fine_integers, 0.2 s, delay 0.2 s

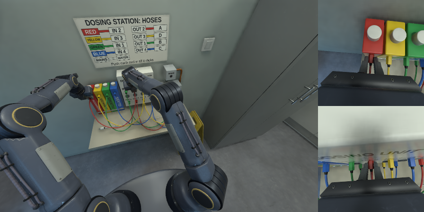R 696 6 208, 49 1 -87, 1 -100 0, 16. L 696 311 209, 48 0 -88, 0 -100 0, 16. Base. Camera 46 -19 706, 66 -17 -73, -25 -97 0
69556,596,20811,-30383,-138,-7865,1578,69597,31109,20866,30394,54,7781,1577,0,0,0

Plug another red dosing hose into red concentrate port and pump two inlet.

69983,575,20731,-30277,-125,-8140,2778,69932,31110,20967,30405,33,7952,2777,15,2,0
